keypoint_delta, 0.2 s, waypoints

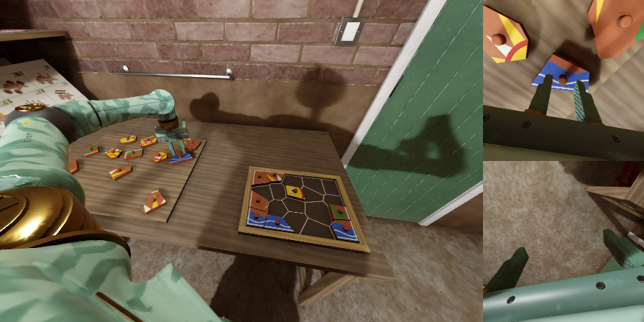R 469 288 -65, 0 100 1, -48 -1 88, 110. L -268 429 541, 1 100 0, 96 -1 29, 31. Base. Head 37 42. Camera 1288, 0 67 74, 100 0 0

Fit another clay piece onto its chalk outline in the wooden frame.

R501500500499501500499501500 L500517500500499499500499500 B500500500
